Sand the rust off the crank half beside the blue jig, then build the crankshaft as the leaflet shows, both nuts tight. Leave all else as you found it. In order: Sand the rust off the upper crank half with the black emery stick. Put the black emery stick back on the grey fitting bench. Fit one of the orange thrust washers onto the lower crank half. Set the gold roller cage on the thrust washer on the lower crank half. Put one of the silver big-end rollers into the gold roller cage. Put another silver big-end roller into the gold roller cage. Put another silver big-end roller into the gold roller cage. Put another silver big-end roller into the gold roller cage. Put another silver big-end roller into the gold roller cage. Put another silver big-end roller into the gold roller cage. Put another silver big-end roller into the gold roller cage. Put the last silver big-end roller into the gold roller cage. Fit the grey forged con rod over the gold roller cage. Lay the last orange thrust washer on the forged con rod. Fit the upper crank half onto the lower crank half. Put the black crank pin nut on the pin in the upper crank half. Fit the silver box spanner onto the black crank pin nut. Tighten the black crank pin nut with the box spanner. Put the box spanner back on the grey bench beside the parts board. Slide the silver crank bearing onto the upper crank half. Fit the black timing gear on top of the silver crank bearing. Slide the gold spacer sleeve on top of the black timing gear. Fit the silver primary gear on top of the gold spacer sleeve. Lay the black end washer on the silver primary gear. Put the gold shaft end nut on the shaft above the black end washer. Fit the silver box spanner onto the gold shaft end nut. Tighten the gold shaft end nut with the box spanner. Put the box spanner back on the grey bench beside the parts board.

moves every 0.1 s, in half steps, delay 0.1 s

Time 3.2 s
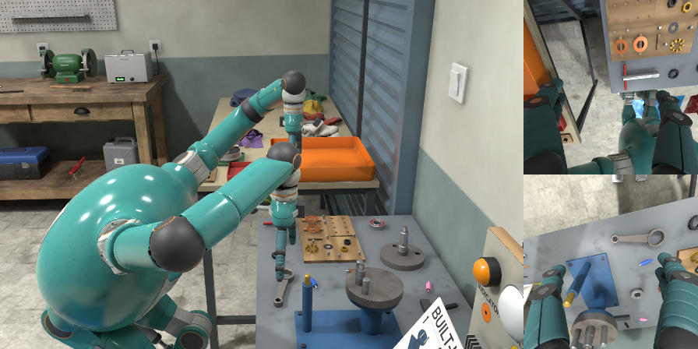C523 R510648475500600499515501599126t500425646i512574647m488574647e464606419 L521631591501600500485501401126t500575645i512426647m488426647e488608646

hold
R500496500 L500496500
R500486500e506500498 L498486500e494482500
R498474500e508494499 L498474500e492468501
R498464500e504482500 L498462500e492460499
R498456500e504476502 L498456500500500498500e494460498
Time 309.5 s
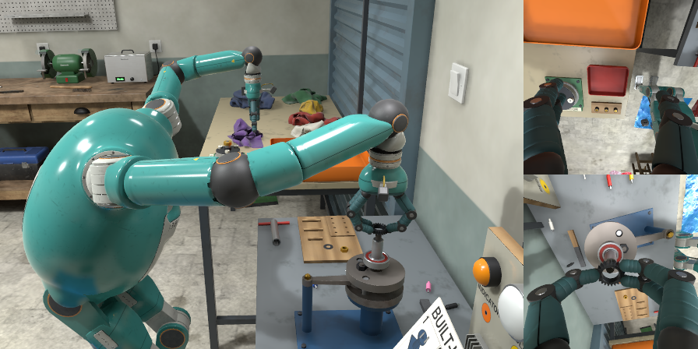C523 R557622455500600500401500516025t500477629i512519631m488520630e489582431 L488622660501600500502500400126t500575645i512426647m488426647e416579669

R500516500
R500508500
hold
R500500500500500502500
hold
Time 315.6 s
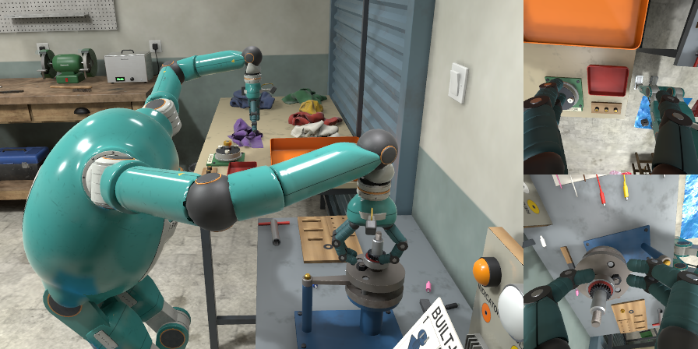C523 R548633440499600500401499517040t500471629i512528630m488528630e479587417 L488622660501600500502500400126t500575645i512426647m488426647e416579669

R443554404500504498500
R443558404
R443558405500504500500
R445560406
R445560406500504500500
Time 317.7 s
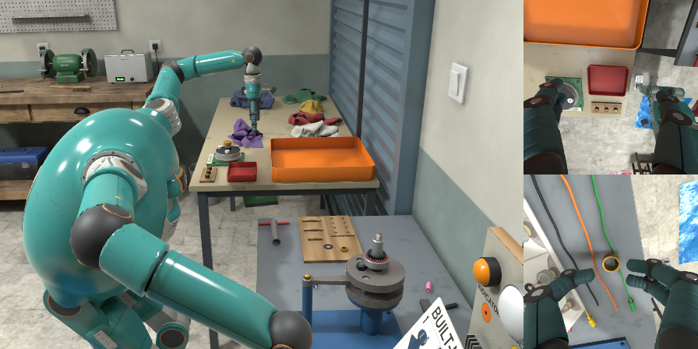C523 R508678377500600501403499524039t500471629i512527630m488527631e442588396 L488622660501600500502500400126t500575645i512426647m488426647e416579669

R500530500498502498500
R500522500
R500516500500500500500
hold
R500502500
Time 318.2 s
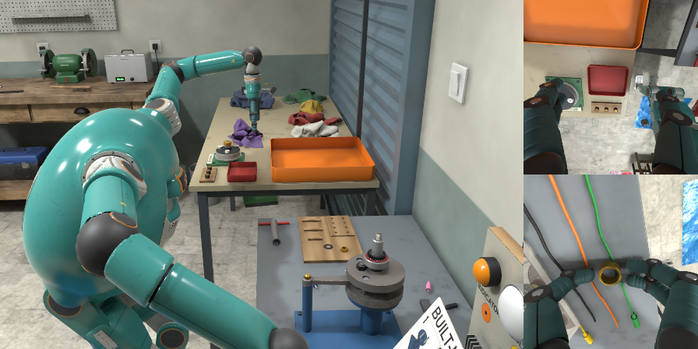C523 R508685377500600500403500524039t500471629i512527630m488527631e444592396 L488622660501600500502500400126t500575645i512426647m488426647e416579669

Re502494502
hold
hold
hold
Rt500504500i500496500m500496500
Rt500505500i500495500m500495500
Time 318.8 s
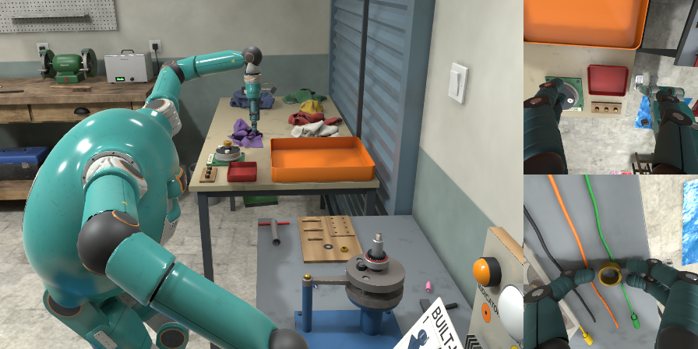C523 R508685377500600500403500524039t500471629i512527630m488527631e444591396 L488622660501600500502500400126t500575645i512426647m488426647e416579669

Rm500495500
Rt500503500i500495500m500495500
Rt500502500i500495500m500495500
Rt500503500m500495500
Rt500503500i500495500m500495500
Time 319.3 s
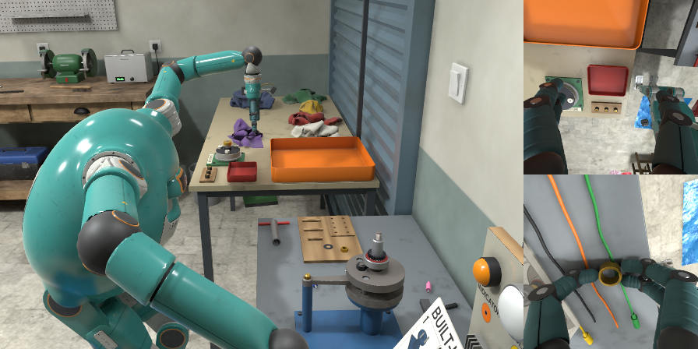C523 R508685377500600500403500524026t500476630i512520630m488520630e444591396 L488622660501600500502500400126t500575645i512426647m488426647e416579669

Rt500504500i500495500m500495500
Rt500499500m500501500
Rt500501499i500500499m500499499
Rt500503498i500499499m500498499
Rt500504498m500497499
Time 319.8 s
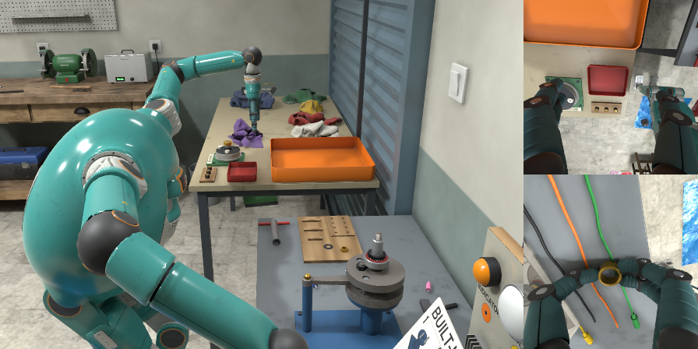C523 R508685377500600500403500524023t500477630i512517630m488518631e444591396 L488622660501600500502500400126t500575645i512426647m488426647e416579669

hold
Rt500504499i500497499m500496499
hold
hold
Rt500504498i500497499m500495498
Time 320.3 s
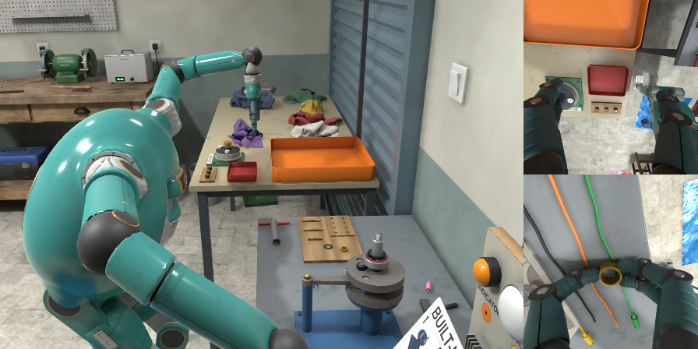C523 R508685377500600500403500524021t500478629i512517630m488517631e444591396 L488622660501600500502500400126t500575645i512426647m488426647e416579669

hold
hold
Ri500496499
hold
R500494500t500505499
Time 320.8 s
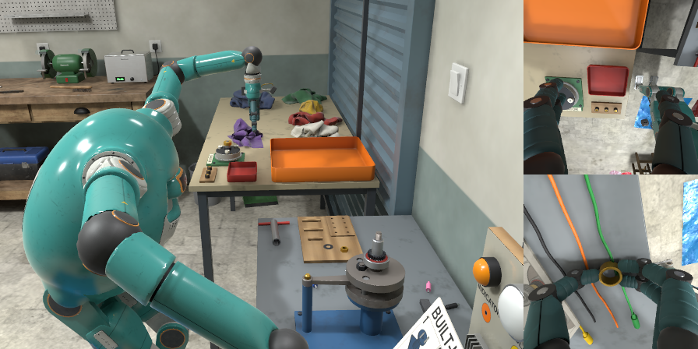C523 R508685377500600500403500524021t500479629i512517630m488517631e444591396 L488622660501600500502500400126t500575645i512426647m488426647e416579669

R500480500
R507462513t500505498i500496498
R520446534
R530434556500498500500
R539424571
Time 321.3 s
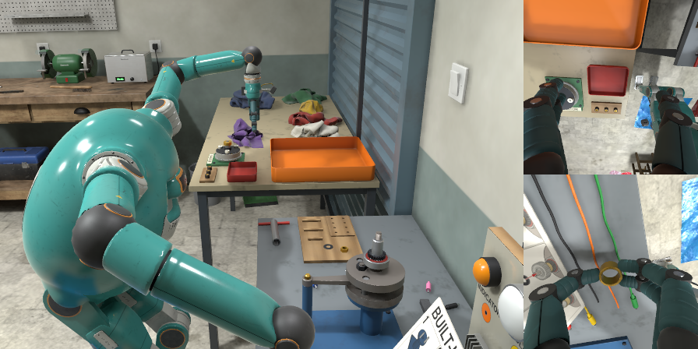C523 R510675382500600500403500524021t500479629i512517631m488517631e443588396 L488622660501600500502500400126t500575645i512426647m488426647e416579669

R542418579500498500500m500494497
R546418584502496502500
R546420586
R548422586502498500500
R548424588500496500500e547496520
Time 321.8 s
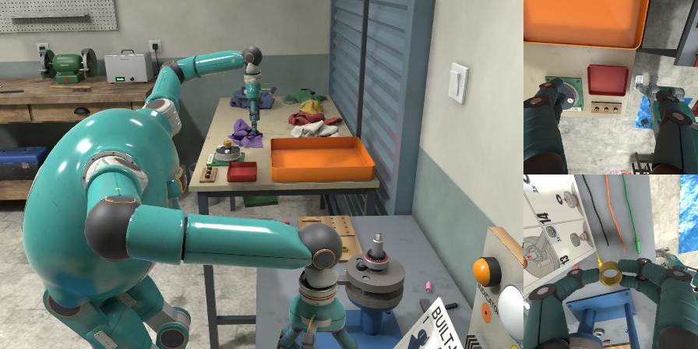C523 R522653404500600500402500522021t500479629i512517631m488517631e447586398 L488622660501600500502500400126t500575645i512426647m488426647e416579669

R547426590500496500500
R549426590500496500500
R549428590
R549432592502496500500
R551436592
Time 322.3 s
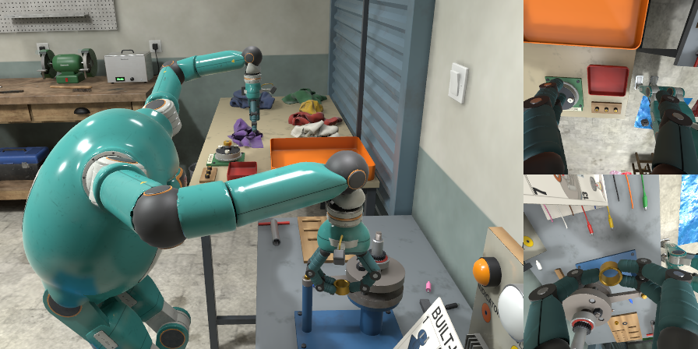C523 R536633428500600500402500519021t500479629i512517631m488517631e463585405 L488622660501600500502500400126t500575645i512426647m488426647e416579669

R551440592500498500500
R547448592500498500500
R544460583500498500500
R539472571500498500500
R532484559
